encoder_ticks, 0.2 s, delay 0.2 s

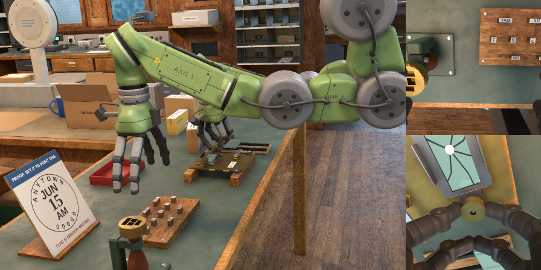R joints -1 -7 60 56 108 147 135, 500 -245 63, -7 -21 -98, 95 -31 0, 18, tips 19 -17 146, 18 17 146, -18 6 141, -18 -5 141. L joints 12 -17 95 40 73 -163 151, 484 285 185, 0 0 -100, 0 -100 0, 126, tips 18 74 147, 18 -74 147, -18 -74 147, -18 74 147. Torso joints 801. Base. Camera 54 1066 535, 34 -89 -30, -94 -33 -7
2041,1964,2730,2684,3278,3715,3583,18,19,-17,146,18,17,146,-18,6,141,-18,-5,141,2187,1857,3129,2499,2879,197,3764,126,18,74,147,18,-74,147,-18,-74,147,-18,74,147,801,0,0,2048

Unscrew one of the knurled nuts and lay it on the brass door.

2047,1858,2769,2765,3462,3492,3128,3,19,3,137,18,-10,133,-18,-8,135,-18,8,135,2187,1856,3117,2510,2874,202,3759,126,18,74,147,18,-74,147,-18,-74,147,-18,74,147,805,0,0,2048
